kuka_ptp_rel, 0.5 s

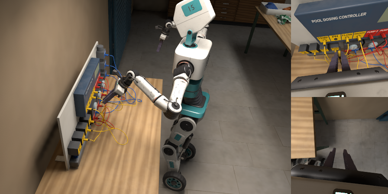R joints 132 90 -126 114 -92 81 -161, 415 -439 191, 25 3 -97, 10 -100 0, 32. L joints 142 105 -122 121 66 -79 35, 446 524 268, 61 20 -77, 32 -95 0, 12. Torso joints 389. Base. Camera -196 1679 1274, 25 -76 -59, -93 -35 6

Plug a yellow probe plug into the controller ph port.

R: PTP_REL {A1 0.08, A2 0.09, A3 0.07, A4 0.17, A5 -0.04, A6 0.13, A7 0.09}
L: PTP_REL {A1 -1.90, A2 -5.96, A3 -2.53, A4 -9.62, A5 3.32, A6 7.28, A7 -3.71}
L: GRIP(0.2)
